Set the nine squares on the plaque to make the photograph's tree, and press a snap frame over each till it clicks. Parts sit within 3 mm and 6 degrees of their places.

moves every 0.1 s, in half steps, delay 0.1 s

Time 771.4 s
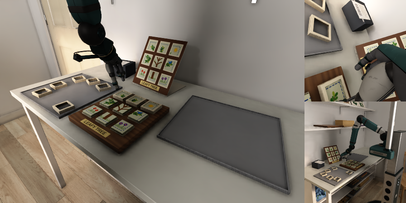C530 R465568407524597498508500600048t515504624i515590625m507544574e446431354

R369502595502452489500
R368502594503454488500
R369502595503456488500
R368508594504458489500
R366514595506460488500
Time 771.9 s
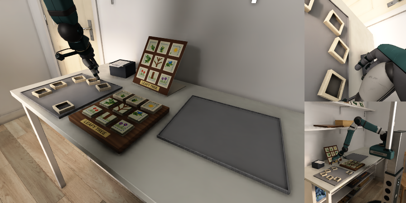C530 R434568431534594511468501595048t515504624i515590625m507544574e426436363

R366524595507462490500
R371534591507466490500
R390546577507472492500
R416548558506478495500
R451532531505488496500
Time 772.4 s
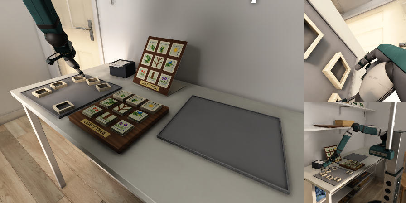C530 R404576454537589525442501581048t515504624i515590625m507544574e410452369

R480514510
hold
hold
hold
hold
R500512500t500506500i500493500
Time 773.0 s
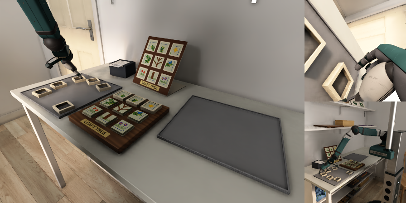C530 R400579457537589528439500579048t515504624i515590625m507544574e407459370

R500524500
R502526499t500506500i500493500
R502516499t500505500i500494500
R500506500t500505500i500494500
Rt500502500i500498500
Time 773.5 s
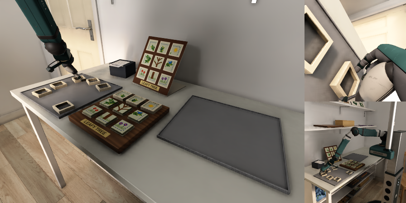C530 R400583457537589528439500579038t515510624i515582625m507544574e407463371

Rt501504500i501496500m500500498
R500502500500504503500m500500497
R501500502492516513500t501506500i500495500m500500497
R504500505484532525500i500495500m500500497
R508500507478552541500
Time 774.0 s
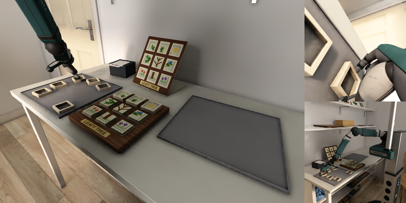C530 R400583457534590525442499582037t514510624i515581625m507544571e407463371

R509500506477570552500t502505500m500500497
R511500504483578558500
R510500503490580557500
R510502500499568548500
R509502498503550538500
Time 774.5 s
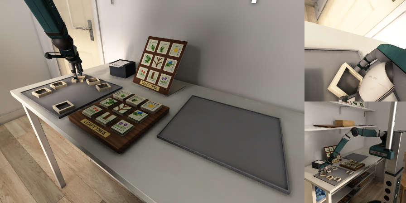C530 R401583457497600500498500600037t515511624i515581625m507544568e410464371

R504502499503528520500
hold
hold
hold
Rt500510500i501490500
R502498499t500517498i501484498m500500499
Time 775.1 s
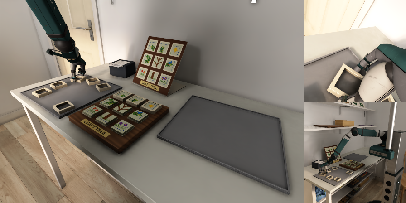C530 R401583457480598504522500598037t515510624i515581625m507544568e411464371

R502486499t501521497i502480497m500500497
R504468495i502480497
R519446476502502499500t501521497i502479496m500500497
R541434452502504499500m500501498
R569438421500508497500
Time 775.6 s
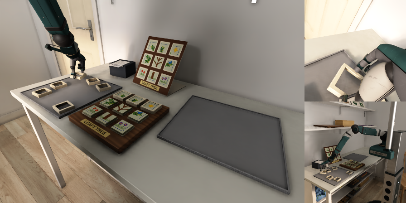C530 R404576454481598505523499597035t515512624i515580625m507544564e412457370

R585450397500510497500
R595468384500514497500
R600484380499516496500
R601496382499516496500
R601502382501518494500
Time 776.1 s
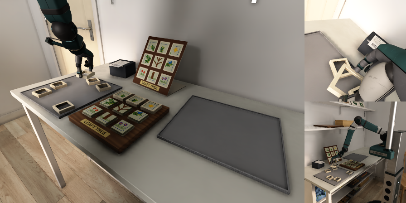C530 R426566427484598509534497594036t515512624i515580625m507545563e423435363

R601504382501520494500
R600508380499522496500
R600514383499524496500
R596522388499526496500
R582526406499522496500
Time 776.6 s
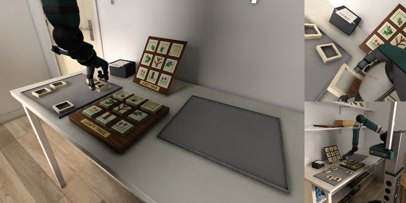C530 R450568397490599512551495586036t515512624i515580625m507545563e439430356

R563528431498516497500
R536520461498510497500
R515508484
hold
hold
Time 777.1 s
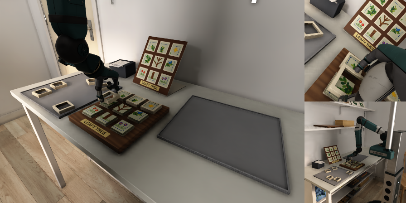C530 R461572385493599512559494580036t515512624i515580625m507545563e450434354

hold
hold
R497506500501502502500
R494514499
R494522499
R497524500
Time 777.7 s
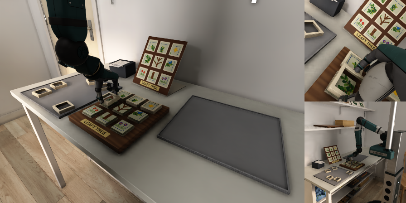C530 R460574385492599513560494580036t515512624i515580625m507545563e451436355

R498520501
R498512501
R500506503
R499502506501500502500
R500502507497500502500
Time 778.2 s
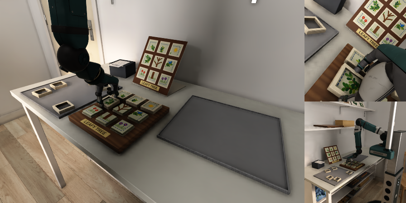C530 R460578385492599513560494580036t515511624i515580625m507545563e451440356

R502504506492500503500
R502502503492500503500
R502502499
R502502499498500501500
R502502499498500501500
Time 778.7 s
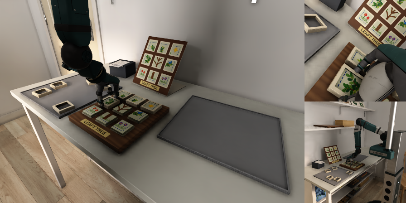C530 R460579386490599509560499580036t515511624i515580625m507545563e451439356

hold
hold
R500508500t501526496i503477496
R500512500t502534493i504469493
R499516498t502535492i504468492
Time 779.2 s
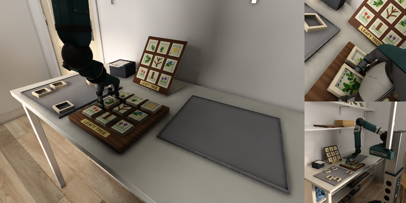C530 R460579386490599508560500580036t515511624i515579625m507545563e451439356

R500522500
R500526500t503535493
R500526500
R500526500
hold
hold
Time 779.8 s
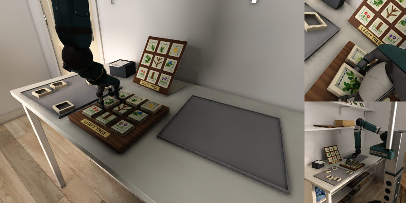C530 R460580386490599508560500580036t516511624i517579625m507545563e451440357

R497512500t501518498i501483498
R497500500t501500500i500500501
R497498500t500498500i500502500
R499498498t500496500i500503500
R499494498t500492500i500508500m500499503
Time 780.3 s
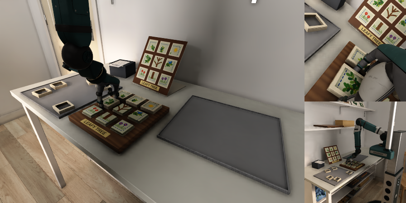C530 R460579386489599508560500580040t515509624i516582625m507545563e451439356

R499490498t500494500i500509500m500499506
R499478498t500497500i499506500m500500506
R497468502500498500500t500501500m500500506
R479464516496486495500m500500505
R456464531494470489500
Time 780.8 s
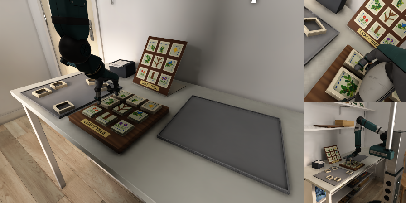C530 R459574386490599508559500581049t515504624i515590625m507544571e450435355

R427470547492452483500i500499500
R407476559490440480500m499500501
R395486566492434476500
R390492567495432474500
R387498567498434474500
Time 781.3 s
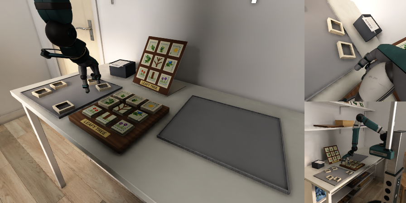C530 R439568399506600499515500599048t515504624i515589625m506544574e434428356

R386500568501436474500
R383502567505436474500
R382504566508438474500
R381508564511442474500
R380514567515444476500
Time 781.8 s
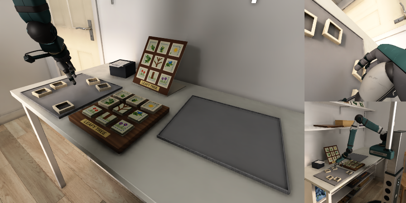C530 R412568417528595512460501591048t515504624i515589625m506544574e415431361

R380526567518446477500
R383538565519450478500
R401548554518462484500
R424550539514472489500
R456534521510484493500
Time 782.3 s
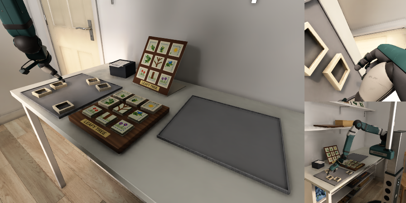C530 R386576434536585538427501568048t515504624i515589625m506544574e399445365

hold
hold
hold
hold
hold
